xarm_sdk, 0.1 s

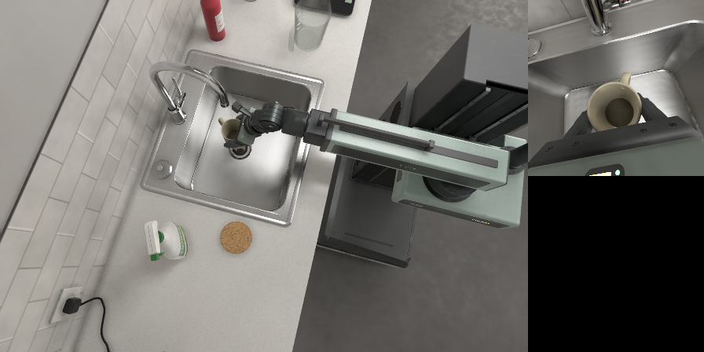R 52 -692 891, 0 -54 -84, -100 0 0, 78. Camera 431 -469 1979, -23 -7 -97, -26 97 -1
arm.set_servo_cartesian([52.1, -692.3, 890.8, -179.7, -33.0, -90.0])
arm.set_gripper_position(605)

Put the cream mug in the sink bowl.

arm.set_servo_cartesian([52.0, -692.1, 865.5, -179.8, -34.0, -90.0])
arm.set_gripper_position(527)
